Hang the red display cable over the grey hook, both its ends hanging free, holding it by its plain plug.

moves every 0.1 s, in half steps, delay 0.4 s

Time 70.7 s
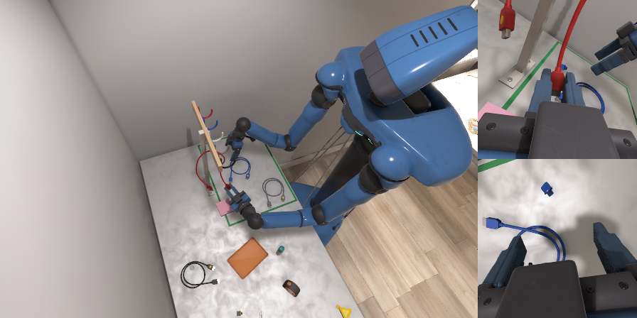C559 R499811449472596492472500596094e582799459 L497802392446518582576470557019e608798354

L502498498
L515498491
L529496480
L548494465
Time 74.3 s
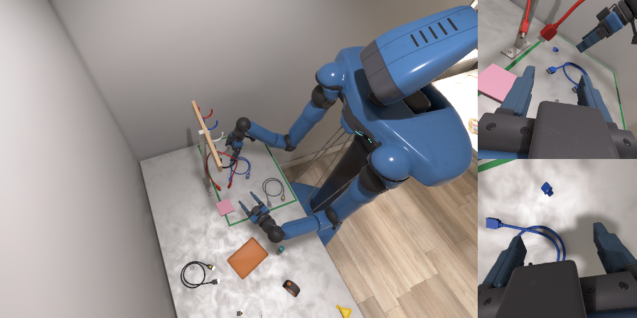C559 R499811449472596492472500596094e582799459 L519800377446518582576470557060e625801355

hold
hold
hold
hold
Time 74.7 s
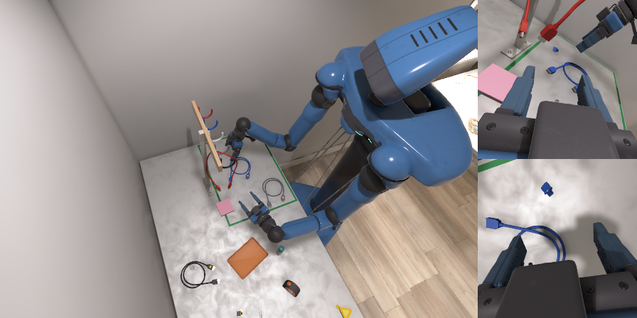C559 R499811449473596492472500596094e582799459 L519800377446518582576470557060e625801355

hold
hold
hold
hold
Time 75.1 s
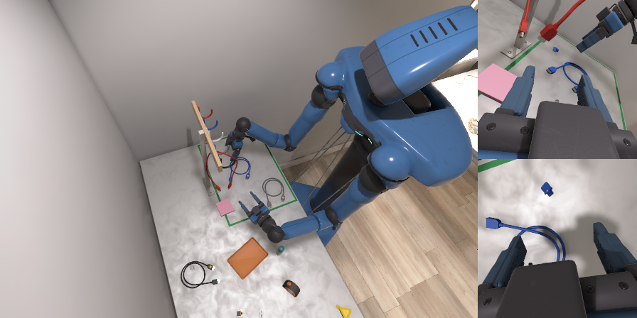C559 R499811449473596492472500596094e582799459 L519800377446518582576470557060e625801355

done
